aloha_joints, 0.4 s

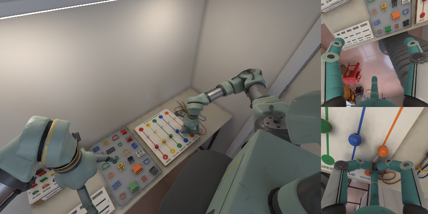R joints 65 71 -95 124 -139 84 -37, 340 -351 785, 0 0 -100, -34 -94 0, 13, tips 0 -15 132, 12 8 132, -12 7 132. L joints 111 42 -93 120 -108 112 -49, 405 171 1071, 0 0 -100, 0 -100 0, 142, tips 0 82 147, 71 -41 147, -71 -41 147. Torso joints 365. Base. Camera 159 149 1537, 43 -54 -73, -78 -62 -1
[1.929, 0.727, -1.622, 2.090, -1.885, 1.954, -0.847, 1.00, 0.000, 0.082, 0.147, 0.071, -0.041, 0.147, -0.071, -0.041, 0.147, 1.134, 1.240, -1.663, 2.161, -2.422, 1.474, -0.654, 0.09, 0.000, -0.015, 0.132, 0.012, 0.008, 0.132, -0.012, 0.007, 0.132, 0.365, 0.000, 0.000, 0.000]

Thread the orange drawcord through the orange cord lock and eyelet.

[1.929, 0.727, -1.623, 2.089, -1.885, 1.954, -0.848, 1.00, 0.000, 0.082, 0.147, 0.071, -0.041, 0.147, -0.071, -0.041, 0.147, 1.129, 1.252, -1.681, 2.134, -2.411, 1.432, -0.796, 0.10, 0.000, -0.016, 0.132, 0.013, 0.008, 0.132, -0.013, 0.008, 0.132, 0.365, 0.000, 0.000, 0.000]
